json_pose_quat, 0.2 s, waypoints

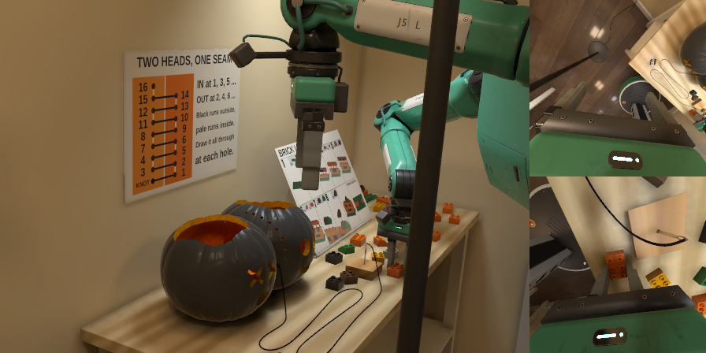R 267 -235 779, 0 0 -100, 82 -58 0, 30. L 566 419 1163, 0 0 -100, 0 -100 0, 110. Base. Camera 636 1219 1345, -2 -97 -24, -100 1 5
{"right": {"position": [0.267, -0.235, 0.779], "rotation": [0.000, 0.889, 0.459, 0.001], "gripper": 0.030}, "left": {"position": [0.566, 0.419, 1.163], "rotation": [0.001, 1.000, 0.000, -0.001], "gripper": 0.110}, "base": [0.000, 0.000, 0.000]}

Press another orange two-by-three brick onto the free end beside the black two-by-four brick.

{"right": {"gripper": 0.020}, "left": {"position": [0.566, 0.419, 1.164]}}
